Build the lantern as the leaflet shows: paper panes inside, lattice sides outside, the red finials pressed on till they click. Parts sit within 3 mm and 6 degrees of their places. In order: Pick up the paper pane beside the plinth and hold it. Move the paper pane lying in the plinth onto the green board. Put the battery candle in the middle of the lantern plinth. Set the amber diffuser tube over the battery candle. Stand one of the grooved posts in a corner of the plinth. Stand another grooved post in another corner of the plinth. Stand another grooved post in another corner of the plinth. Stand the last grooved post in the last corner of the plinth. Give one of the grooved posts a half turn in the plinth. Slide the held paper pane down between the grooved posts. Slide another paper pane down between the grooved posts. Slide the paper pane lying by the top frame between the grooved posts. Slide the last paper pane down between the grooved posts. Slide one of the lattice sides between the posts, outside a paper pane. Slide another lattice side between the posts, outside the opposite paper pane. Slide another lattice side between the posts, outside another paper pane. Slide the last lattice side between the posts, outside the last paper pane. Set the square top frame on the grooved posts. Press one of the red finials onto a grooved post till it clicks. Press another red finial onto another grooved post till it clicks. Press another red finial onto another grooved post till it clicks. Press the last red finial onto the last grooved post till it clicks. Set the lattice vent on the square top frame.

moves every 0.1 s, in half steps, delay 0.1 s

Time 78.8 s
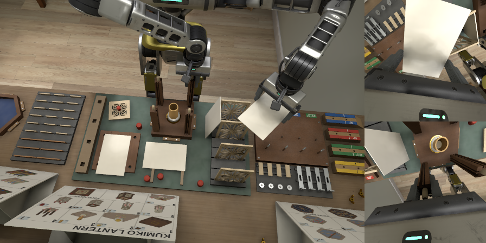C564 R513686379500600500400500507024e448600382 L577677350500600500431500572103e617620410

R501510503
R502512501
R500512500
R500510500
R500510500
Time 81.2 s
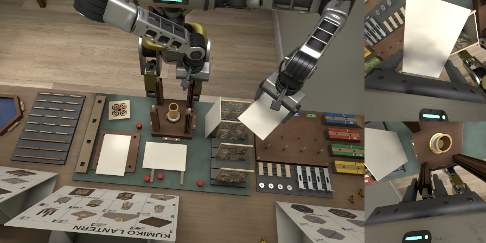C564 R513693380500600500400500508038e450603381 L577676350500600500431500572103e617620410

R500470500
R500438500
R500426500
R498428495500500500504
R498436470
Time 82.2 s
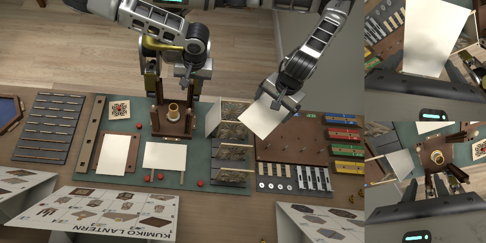C564 R512672363500600500400500508042e444600382 L577676350500600500431500572103e617620410

R496536444
R497536467
R499524486
hold
hold
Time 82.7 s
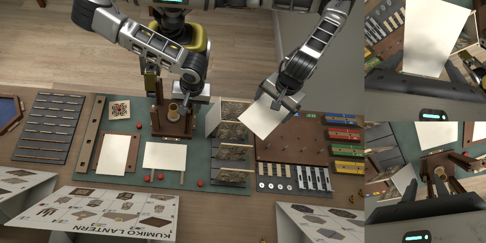C564 R510680349500600501400500508042e447608378 L577677350500600500431500572103e617620410

hold
R502520501498500499500
R502538501496498500500
R502544501
R502538501
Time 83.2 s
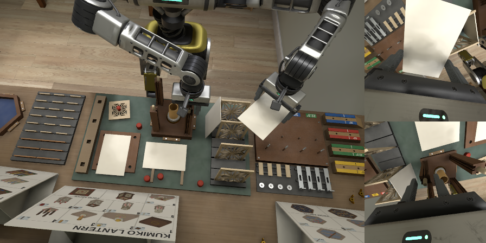C564 R511684349500600499400500507042e447609377 L577676350500600500431500572103e617620410

R500536500
R500534500
R500520500
hold
R500500500
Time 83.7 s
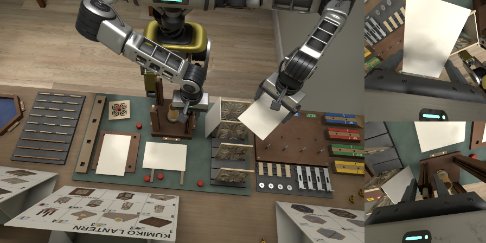C564 R511693349500600499400500507042e448614376 L577677350500600500431500572103e617620410

R500500500500500500460
R500500500500500500460
R500500500500500500473
hold
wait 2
R500476500
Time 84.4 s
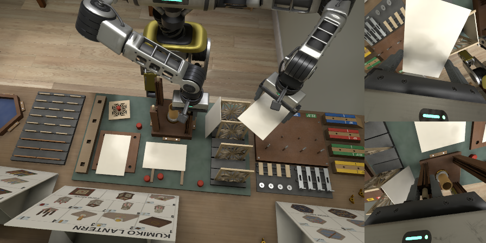C564 R511693349500600499400500507024e448614376 L577676350500600500431500572103e617620410

R500454500
R500448500500494500500
R500454500500486500500
R500474500500462500500
R500492500500438500500
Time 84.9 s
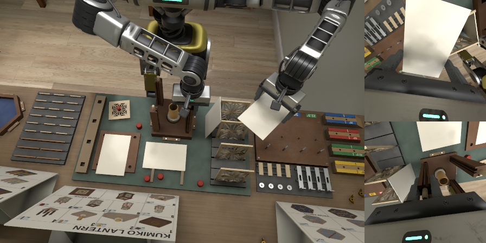C564 R511683349500600499400500502024e447609377 L577676350500600500431500572103e617620410

R500502500502428501500
R500502500500428500500
R500502500500428500500
R500502500500428500500e497508496
R501502498500428500500
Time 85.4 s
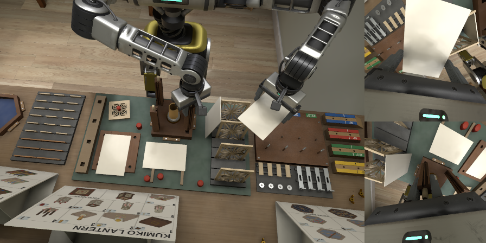C564 R511682349500600499418500442024e445613376 L577676350500600500431500572103e617620410

R501502498500426500500
R500502500500426500500
R497502501500428500500
R500502500500428500500
R500502500500426500500
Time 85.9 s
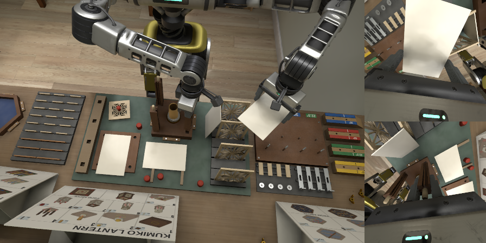C564 R511683349501600500474500404024e444616375 L577677350500600500431500572103e617620410

R500502500500426500500
R500502500500426500500
R500502500500426500500
R500502500500428500500
R500502500499428502500
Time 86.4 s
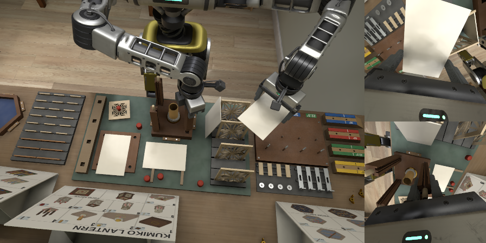C564 R511683349501600500542500409024e443619374 L577677350500600500431500572103e617620410

R500502500499426502500
R500502500500426500500
R500502500500428500500
R498502499500428500500e500502500
R500502500500430500500
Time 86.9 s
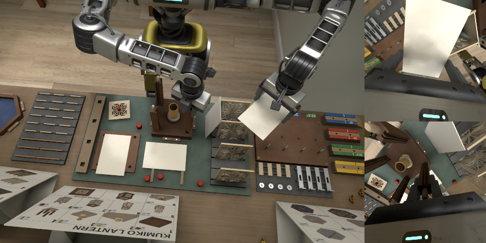C564 R511684349500600500590500456024e443622373 L577676350500600500431500572103e617620410

R500508500500452500500
R500514500500478500500
R500510500500492500500
hold
hold
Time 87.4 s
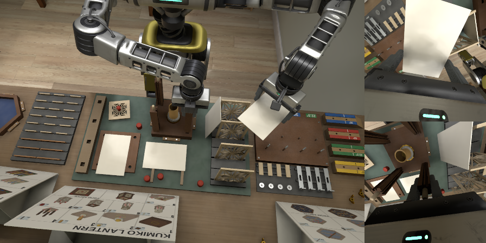C564 R511686349500600500600500492024e443624373 L577676350500600500431500572103e617621410

R500500500
R498504499
R498508499
R498510499
R498512499
R498512499
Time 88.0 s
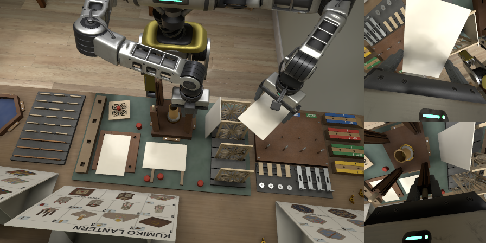C564 R510688349500600500600500492024e443624373 L577676350500600500431500572103e617621410

R499510502
R500512500
R500512500
R500510500
R500510500
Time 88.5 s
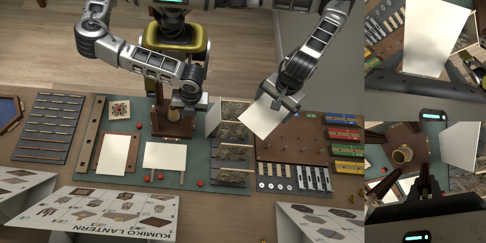C564 R510691349500600500600500492024e443626373 L577677350500600500431500572103e617621410

R500510500
R500510500
hold
hold
R500500500
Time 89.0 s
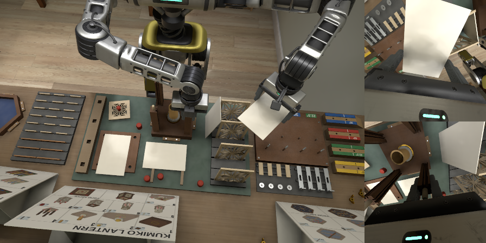C564 R510693349500600500600500492024e443627373 L577677350500600500431500572103e617621410

hold
hold
hold
R500500500500500500514
hold
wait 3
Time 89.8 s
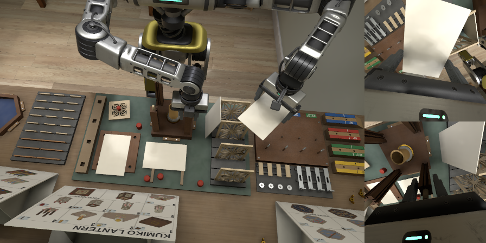C564 R510693349500600500600500492038e443627373 L577676350500600500431500572103e617621410

hold
hold
R500472500
R498444499
R498432499
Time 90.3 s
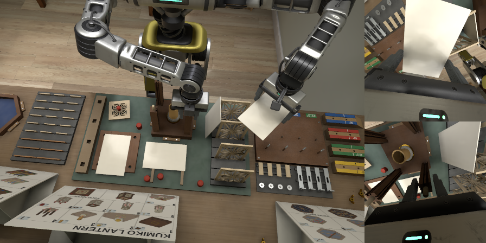C564 R510689349500600500600500492038e443626373 L577677350500600500431500572103e617621410

R498432499501500498486 L496496500498502504500
R496426498500500491500 L471476496491516520500
R493420496499500481500 L441456491486530540500
R488414496497500471500 L416456492482538551500
R486408493497500467500 L401464491482542556500
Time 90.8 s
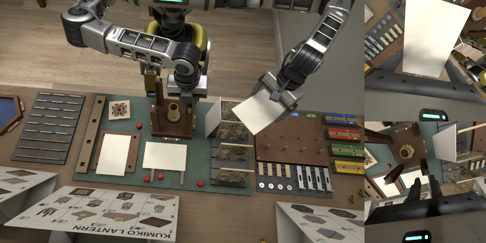C564 R509668348510599499599490492024e438618374 L568670348480598494443493582103e618622412

R484404492498500465500 L394472491480544559500
R484406492497500467500 L389476491479544561500
R484416492498500470500 L387480495480542559500e492508477
R486426493499500472500e459492514 L386484496479542557500e486508463
R488442493499500477500 L394490498482536551500e480514456
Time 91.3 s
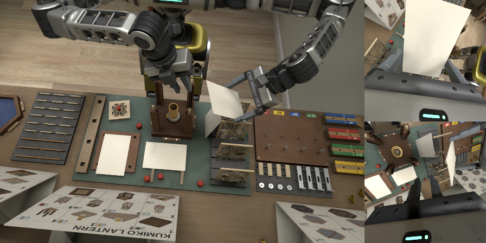C564 R505644346540592497591460493024e422614378 L539663347430572497486491599103e617625409

R489458494498500483500 L408498499486530544500
R495480497498498490500 L428506500490518528500
R498494499 L447510501495508513500
L471506503
L490504502
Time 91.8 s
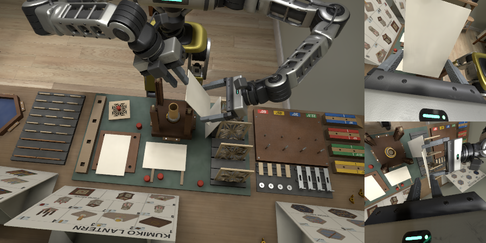C564 R503636345550587496586450494024e416613379 L519664346414550506507500600103e612629399

hold
hold
R508512498502502501500
R515526497
R518530496
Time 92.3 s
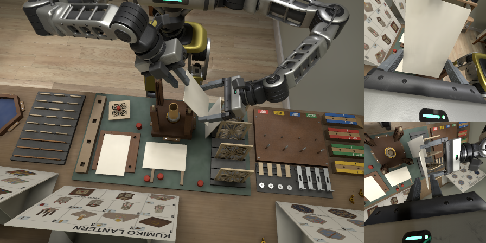C564 R504638345549587496587450493024e416614379 L518664346414550506507500600103e612629398

R515528497500502500500
R513524500
R513522500
R509514500
hold
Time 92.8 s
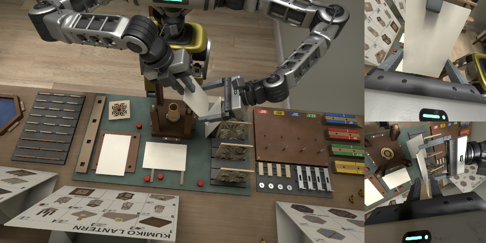C564 R508645345549587496587451492024e419617378 L518664346414550506507500600103e612629398

hold
R500500500500500500476
hold
hold
hold
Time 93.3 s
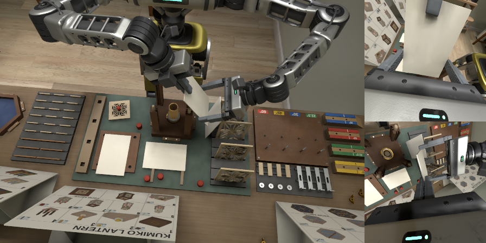C564 R508645345549587496587451492001e419617377 L518664346414550506507500600103e612629398

hold
hold
L500500500500500500510
hold
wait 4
L526484498
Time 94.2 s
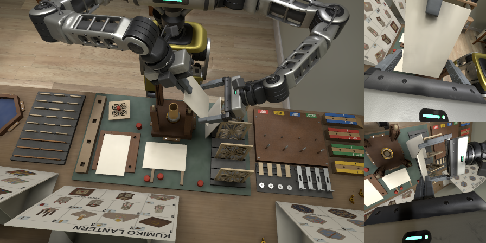C564 R508645345549587496587451492001e419617377 L518664346414550506507500600110e612629398

R498498504500500504500 L552470496499500497500
R499480522501500523500 L560468498498502478500
R502464544503500542500 L555474502496502457500
R508466558504498552500 L562492506495500441500e493448505
R511480560504498552500 L574508505495500432500
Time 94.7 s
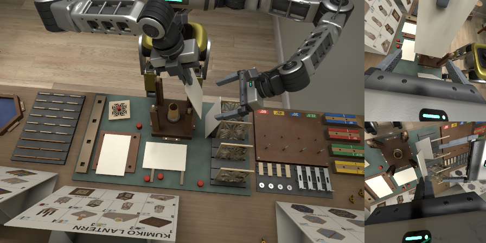C564 R508640351530595497595470492001e425610378 L531658346426567506508500600110e614625402

R514496550503500545500 L580520504495500427500
R512508538501500532500 L582526503495500427500
R507516522501500516500 L582532503494500429500
R502516508 L575538504495500436500
R500512500 L555540502497500453500e490484493
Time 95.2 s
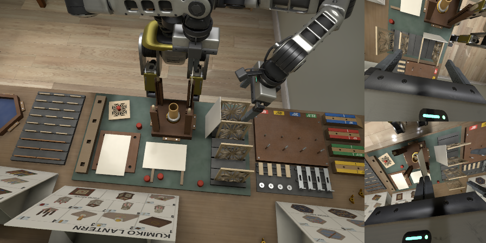C564 R511641362500600500600500492001e443600381 L553664348482598501507500600110e610614402

L535538503499500472500e496492498
L517522502
L504508500
hold
hold
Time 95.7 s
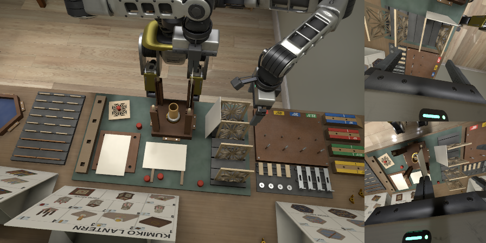C564 R511642362500600500600500492001e443601381 L560670348499600500507500600110e609613401

R497510501500498500500
R495518502500496500500
R497520501
R501516498502502501500
R503508499 L500500500498500499500
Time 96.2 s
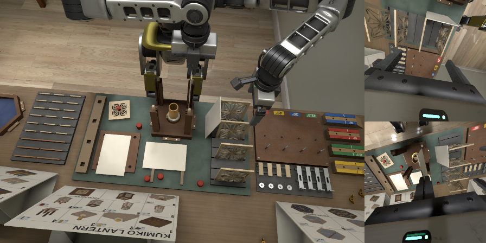C564 R511645362500600500600500493001e442603380 L560670348499600501507500600110e609613401

hold
hold
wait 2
R502500501
R503502499
R501504498
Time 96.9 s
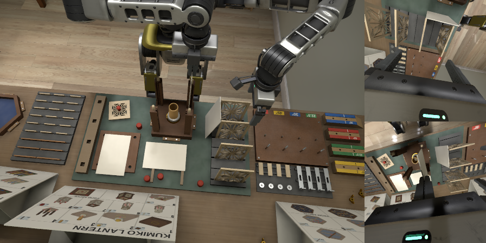C564 R511646362500600500600500492001e442603380 L560670348500600500507500600110e609613401

R500504500
hold
R500502500
hold
hold
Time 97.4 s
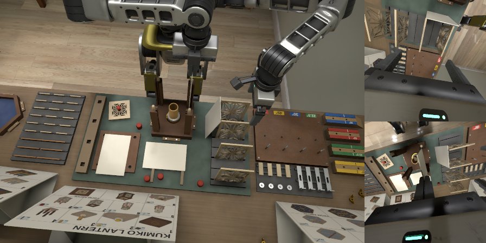C564 R511647362500600500600500492001e442603380 L560670348500600500507500600110e609613401

hold
R500502500
R500506500
R500510500
R500510500
R500510500e497498501
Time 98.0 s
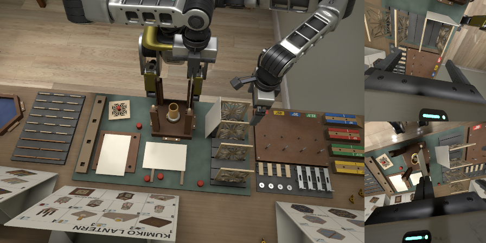C564 R511648362500600500600500493001e442604379 L560670348500600500507500600110e609613401

R500510500
R500508500
hold
hold
hold
R500528500
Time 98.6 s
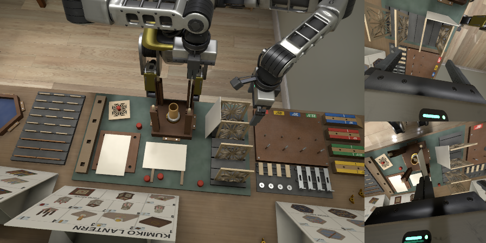C564 R511650361500600500600500492001e442604379 L560670348500600500507500600110e609613401

R500556500
R498568499 L500500500
R500566500
R500566500
R500566500
